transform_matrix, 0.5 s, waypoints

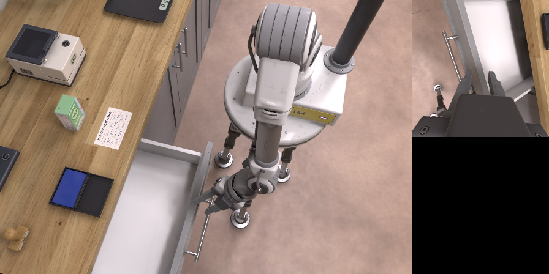R 406 -132 937, 18 -51 -84, -36 -83 42, 30. Camera 672 -64 1952, -41 -10 -91, -26 97 1
matrix: 0.917 -0.357 0.179 0.406 -0.226 -0.833 -0.505 -0.132 0.329 0.423 -0.844 0.937; gripper: 0.030

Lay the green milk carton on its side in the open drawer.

matrix: 0.617 -0.779 0.111 0.353 -0.612 -0.564 -0.554 -0.250 0.494 0.274 -0.825 1.035
